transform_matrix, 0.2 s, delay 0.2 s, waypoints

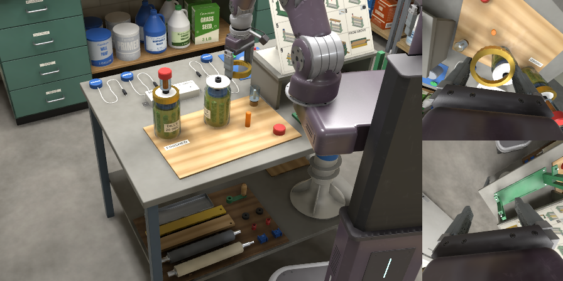R 403 -293 1142, 0 0 -100, 0 100 0, 94. L 493 284 991, 0 -1 -100, -62 78 -1, 88. Base. Camera -970 608 1879, 77 -12 -63, -14 -99 2
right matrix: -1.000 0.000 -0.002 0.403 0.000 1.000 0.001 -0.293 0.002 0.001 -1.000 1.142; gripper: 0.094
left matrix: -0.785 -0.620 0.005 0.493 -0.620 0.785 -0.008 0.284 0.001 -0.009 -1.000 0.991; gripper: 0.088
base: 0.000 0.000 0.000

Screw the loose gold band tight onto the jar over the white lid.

right matrix: -1.000 0.000 -0.001 0.403 0.000 1.000 0.000 -0.292 0.001 0.000 -1.000 1.142
left matrix: -0.610 -0.792 -0.004 0.497 -0.792 0.610 0.001 0.349 0.001 0.004 -1.000 0.986; gripper: 0.071
